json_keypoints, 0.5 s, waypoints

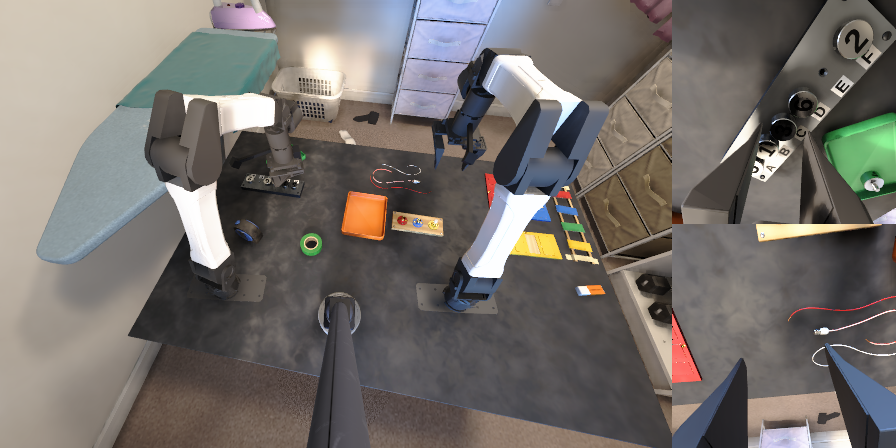R 399 -296 867, 1 1 -100, 3 100 1, 75. L 399 222 779, 2 -1 -100, 96 26 2, 41. Camera -94 3 1368, 50 3 -87, 5 -100 0
{"right": {"points": [398.1, -297.3, 986.8, 397.7, -344.0, 866.5, 400.9, -249.0, 867.2]}, "left": {"points": [396.6, 223.5, 899.4, 428.5, 230.4, 780.0, 369.9, 214.4, 778.8]}}

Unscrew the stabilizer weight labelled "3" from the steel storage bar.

{"right": {"points": [398.1, -297.3, 986.9, 397.7, -343.9, 866.5, 400.9, -249.0, 867.2]}, "left": {"points": [392.3, 224.7, 893.6, 418.4, 206.0, 774.1, 369.4, 241.9, 773.2]}}
